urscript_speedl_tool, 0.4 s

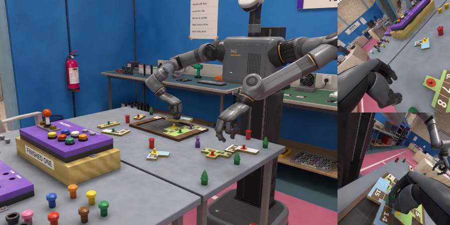R 40 443 1643, 15 99 3, 81 -10 -57, 0, tips 16 39 123, 24 58 126, 6 46 121, -14 43 56. L 224 391 1152, -1 100 0, 86 1 51, 35, tips 17 -21 123, 26 -73 125, 6 -72 125, -13 -40 66. Base. Camera 511, 0 25 97, 100 0 0

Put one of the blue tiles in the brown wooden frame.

speedl(in_tool([-0.001, 0.000, 0.004, -0.01, 0.01, 0.02]), a=5) # right
rq_move(255) # right
set_thumb([0.000, 0.000, 0.000]) # right
set_index([0.000, -0.003, -0.001]) # right
set_middle([0.000, 0.000, 0.000]) # right
set_ring([0.000, 0.000, 0.000]) # right
speedl(in_tool([0.000, 0.000, 0.000, 0.00, 0.00, 0.00]), a=5) # left
rq_move(162) # left
set_thumb([0.000, 0.000, 0.000]) # left
set_index([0.000, 0.000, 0.000]) # left
set_middle([0.000, 0.000, 0.000]) # left
set_ring([0.000, 0.000, 0.000]) # left
set_base([0.000, 0.000, 0.000])
